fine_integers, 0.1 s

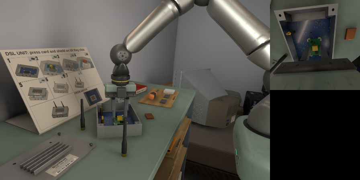R 543 84 39, 0 0 -100, -80 -60 0, 34. Base. Camera 228 651 322, 39 -88 -28, -91 -42 4
54323,8394,3906,-28123,13991,19,3373,0,0,0

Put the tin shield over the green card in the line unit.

54783,7199,7006,-28127,13998,18,7373,1,3,2
